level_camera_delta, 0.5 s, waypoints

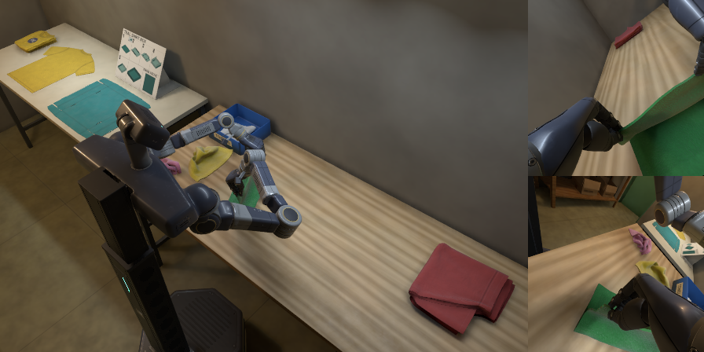R -191 1393 1343, 12 99 -5, -89 12 44, 0, tips 14 38 125, 22 52 126, 3 50 127, -13 47 122, -28 49 109. L -115 1397 1544, 11 99 -4, -93 12 35, 0, tips 13 -41 125, 20 -52 126, 4 -53 125, -12 -47 122, -28 -49 109. Base. Camera 2305, -4 69 72, 100 6 0

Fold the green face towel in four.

R460540520495500484500t505534484i497478490m502489494r500500500l500500500 L460540515494500485501t505467483i499519491m501510495r500499500l501499500 B501501500
